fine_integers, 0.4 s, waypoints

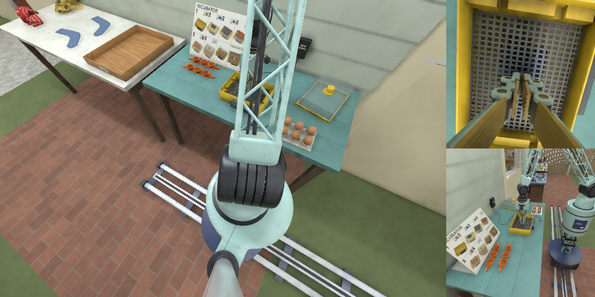R 278 -594 56, 0 0 -100, 0 100 0, 5. Base. Camera 13 153 736, 24 -43 -87, -87 -50 0
27775,-59373,5552,-27,-31382,1,481,0,0,0

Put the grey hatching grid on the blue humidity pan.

27765,-59396,5513,-166,-31382,-7,1881,-32,21,2
